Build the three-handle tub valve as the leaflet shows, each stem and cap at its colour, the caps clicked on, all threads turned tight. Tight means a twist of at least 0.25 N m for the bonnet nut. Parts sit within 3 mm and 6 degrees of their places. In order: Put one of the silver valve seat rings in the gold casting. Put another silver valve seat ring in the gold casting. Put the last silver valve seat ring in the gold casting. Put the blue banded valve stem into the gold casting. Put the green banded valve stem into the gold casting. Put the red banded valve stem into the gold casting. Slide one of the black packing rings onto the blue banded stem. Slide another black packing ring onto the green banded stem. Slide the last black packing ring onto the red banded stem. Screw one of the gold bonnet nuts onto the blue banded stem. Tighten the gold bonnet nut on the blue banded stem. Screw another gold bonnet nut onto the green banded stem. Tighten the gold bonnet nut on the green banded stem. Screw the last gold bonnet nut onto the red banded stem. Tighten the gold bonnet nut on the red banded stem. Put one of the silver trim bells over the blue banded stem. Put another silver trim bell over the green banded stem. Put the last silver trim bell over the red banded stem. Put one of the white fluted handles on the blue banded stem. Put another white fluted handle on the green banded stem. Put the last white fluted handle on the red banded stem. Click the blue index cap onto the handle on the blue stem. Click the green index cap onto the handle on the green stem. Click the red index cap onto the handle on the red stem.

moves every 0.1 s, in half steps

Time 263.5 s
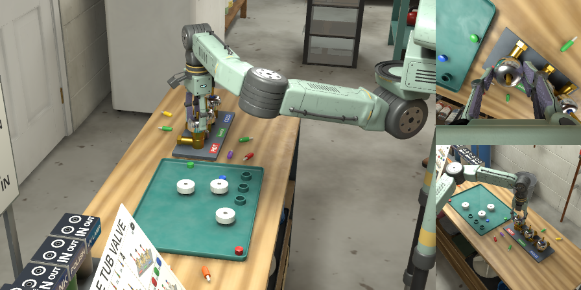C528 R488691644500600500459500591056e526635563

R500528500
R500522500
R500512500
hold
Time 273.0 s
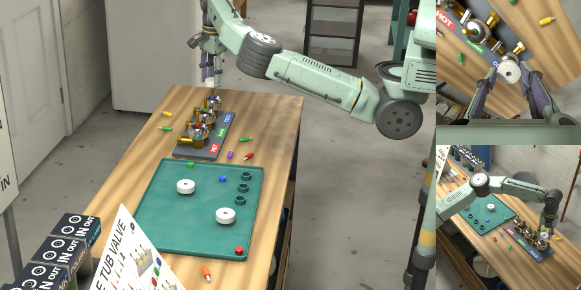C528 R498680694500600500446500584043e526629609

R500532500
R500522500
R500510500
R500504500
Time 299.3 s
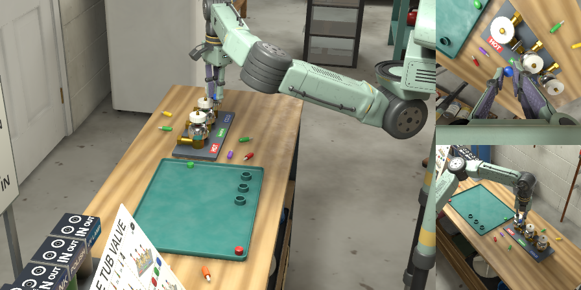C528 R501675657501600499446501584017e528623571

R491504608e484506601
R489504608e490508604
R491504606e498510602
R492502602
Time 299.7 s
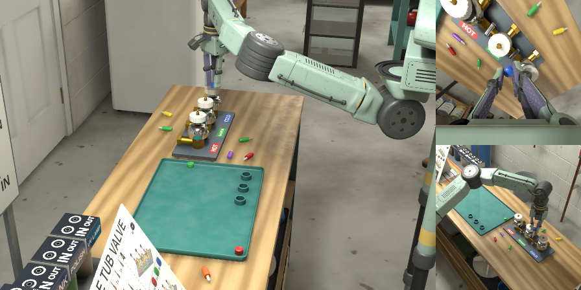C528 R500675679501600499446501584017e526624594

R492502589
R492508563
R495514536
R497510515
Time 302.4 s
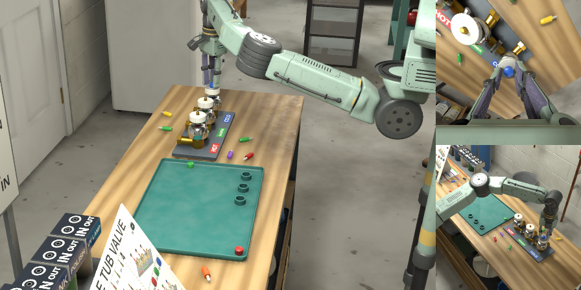C528 R498681694500600500446500584027e526629609

hold
hold
R500480500500500500505
R499460496500498500500
R496452478500490500500e507472484
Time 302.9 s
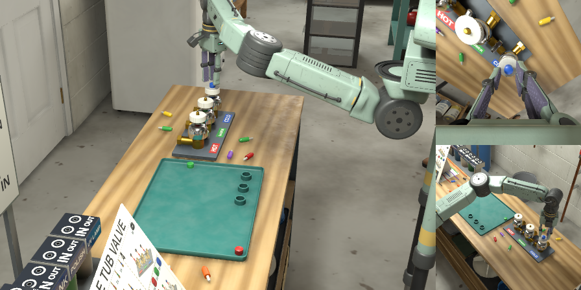C528 R498677694500600500445500584032e527628609

R491458457500478500500
R486476429500470500500
R484490409500466500500e495482413
R482500400500466500500e499484404
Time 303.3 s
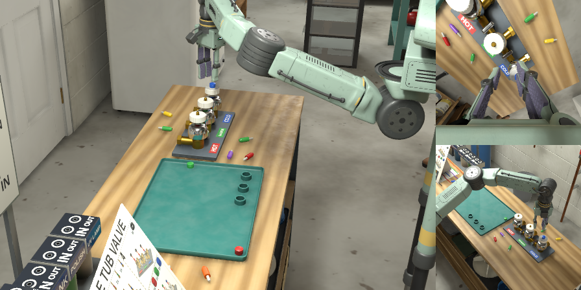C528 R495671680500600500430500572032e527623596

R481502396500464498500e505486403
R481502398500464498500e502504410
R481502398500464498500e501518412
R480504400500466498500e507514415
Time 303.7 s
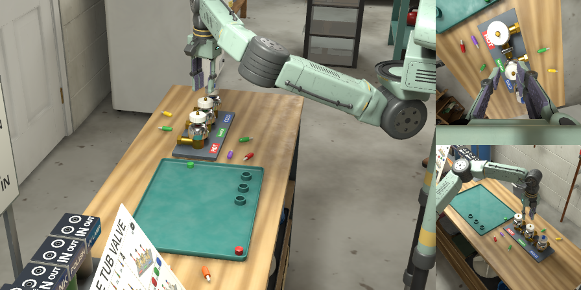C528 R492671661500600500416500554032e527623576

R479506398500464500500e516504417
R481506398498464500500e523498422
R481508398498464498500e526498425
R481510398500464498500e528498429
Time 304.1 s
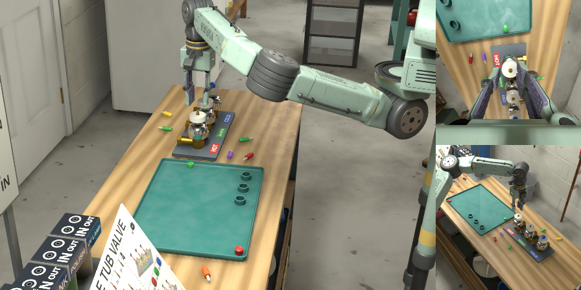C528 R488673637500600500404499527032e532623559

R482514400500466498500e529502431
R483520414500468500500e525508442
R486532431498470500500e521510453
R492554461498472500500e509518472
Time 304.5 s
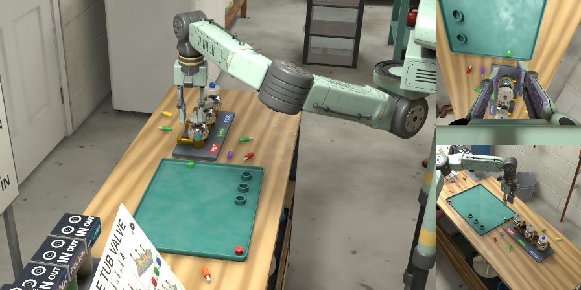C528 R484677619500600501400500504032e537624546

R496576482500472498500e499526484
R499586496500476500500e494534489
R500582500500482500500e493532493
R502564502500490500500e493524497
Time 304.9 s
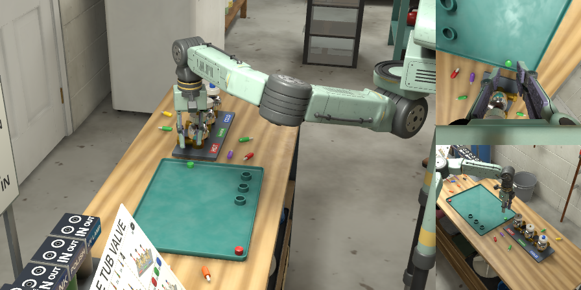C528 R484691617500600500401500488032e537631543

R500544502
R500522500
hold
hold
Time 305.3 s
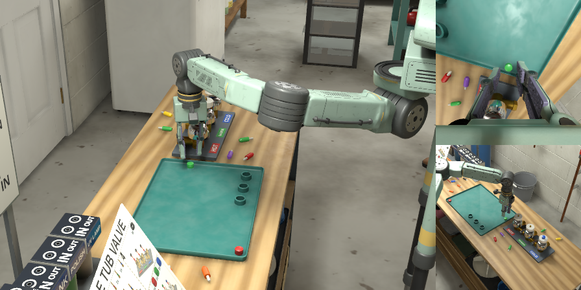C528 R484699617500600500401500485032e536633543

hold
R500500500
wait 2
R500514500
R500528500
R500538502
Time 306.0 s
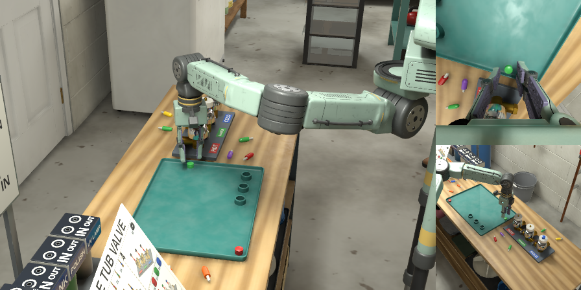C528 R484703617500600500401500485032e536635543

R500538502
R500532500
R500524498
R500514500
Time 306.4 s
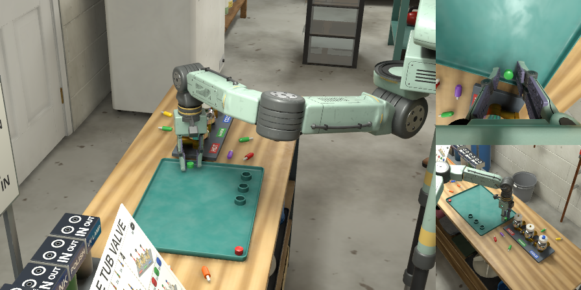C528 R484709617500600500401500485032e535639543

hold
hold
R500498500500500500468
Re500492502
hold
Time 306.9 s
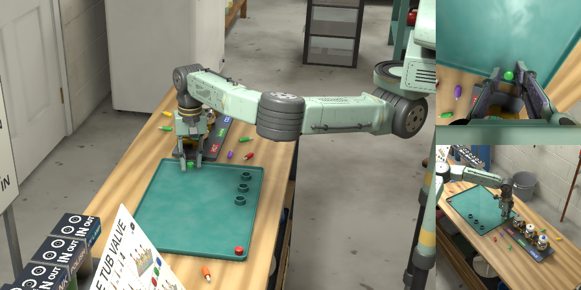C528 R484709617500600500401500485026e535639543

hold
hold
hold
hold
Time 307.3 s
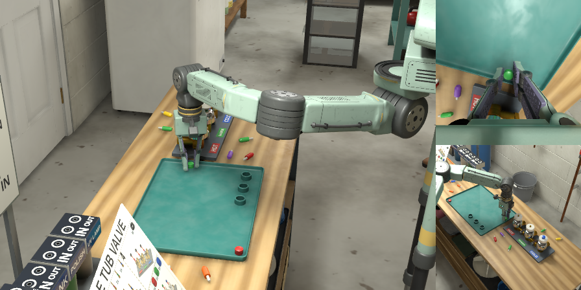C528 R484709617500600500401500485018e535638543

hold
hold
hold
R500478500
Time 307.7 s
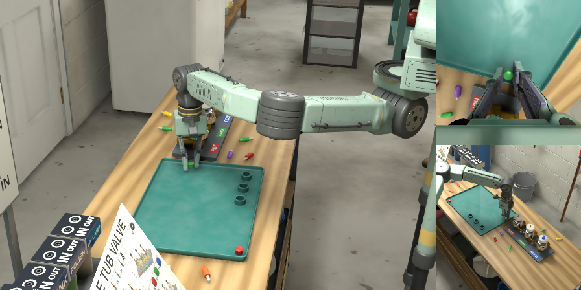C528 R484709617500600500401500485018e535638543

R500452500
R500420500e509460504
R500400500e512448508
R500386500e514444509
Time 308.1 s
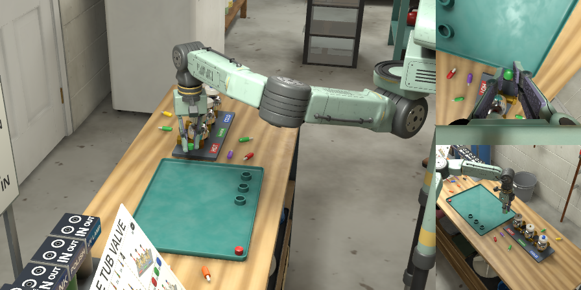C528 R484691617500600500401500485018e537631543

R500388502e511450514
R502404512e506458519
R504424530e491482528
R510456559e474506542
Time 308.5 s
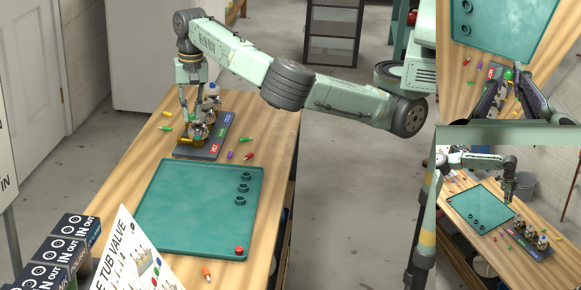C528 R485672621500600501401500485018e538623547

R516488587
R519506606
R521508612e469498580
R523508616e474496585
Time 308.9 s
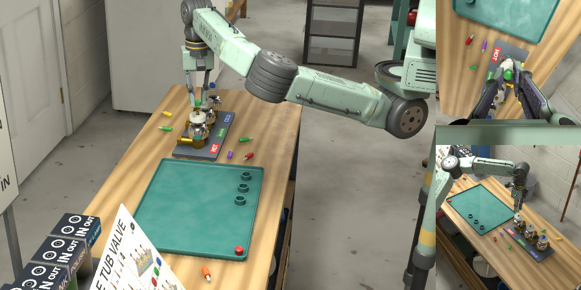C528 R489673643501600500401501485018e530624562

R523508612e479498586
R520506610e481502588
R517506594e485502578
R514512567
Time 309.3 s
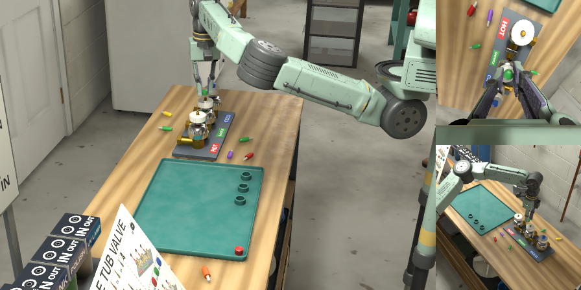C528 R493674664501600500401501485018e526624580

R508518539
R501514516
hold
hold
R500500498
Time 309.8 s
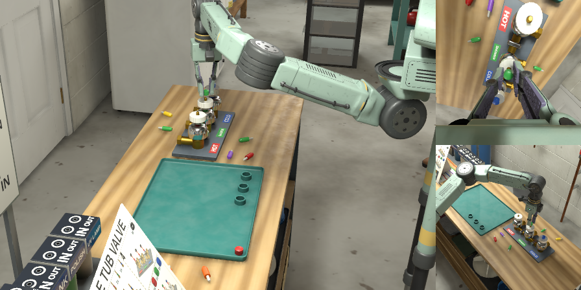C528 R493676668500600500401500485018e526625584

hold
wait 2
R500510500
R500520500
R500524500
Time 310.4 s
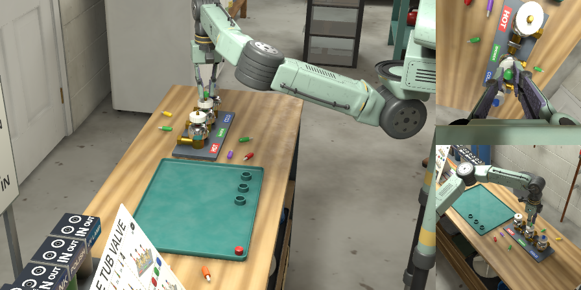C528 R493679667500600500401500485018e525627583

R500520500
R500518500
R500518500
R500520500
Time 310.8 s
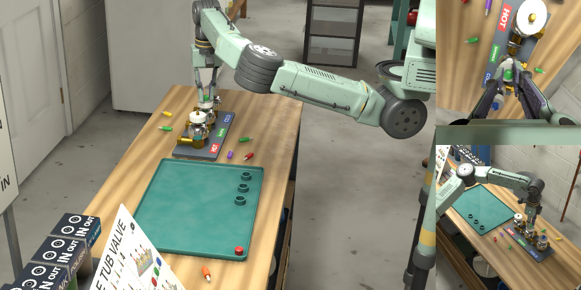C528 R493681667500600501401500485018e525628583

R500518500
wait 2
R500508500
R500498500e503492504
R500496500
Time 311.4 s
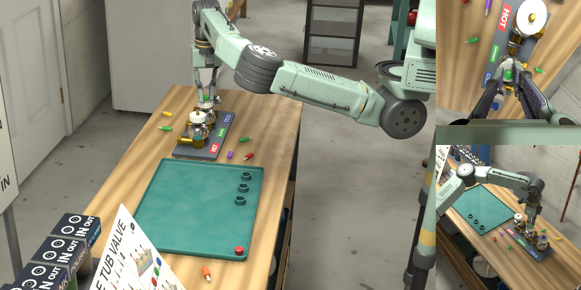C528 R493681667500600500401500485018e525628583

hold
hold
R500500500
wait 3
R500500500500500500510
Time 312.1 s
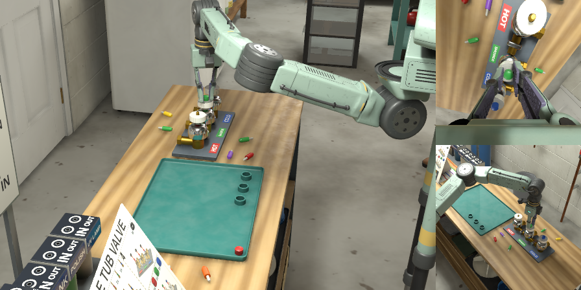C528 R493681667500600500401500485018e525627583

hold
hold
hold
hold
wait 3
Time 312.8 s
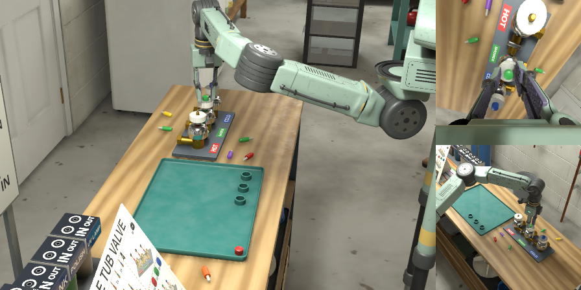C528 R493681667500600500401500485028e525627583

R500476498500498500495
R501454494500496500500
R505448474500490500500
R508462449498484500500e516472456
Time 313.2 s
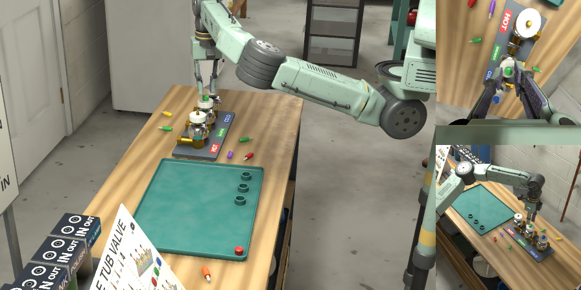C528 R494674665500600500402500481023e526624581

R510480420500478500500e521476424
R513492402500476500500e524490405
R514502389500474500500e520518396
R516502387500474498500
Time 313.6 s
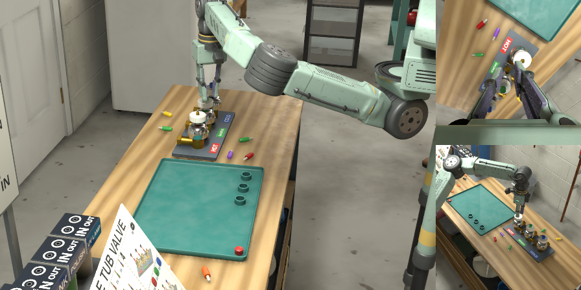C528 R496671649499600500405499467023e531623563

R514504389500474498500
R514504389498474498500
R514508389500474498500e551504410
R515514391500474498500e556504413
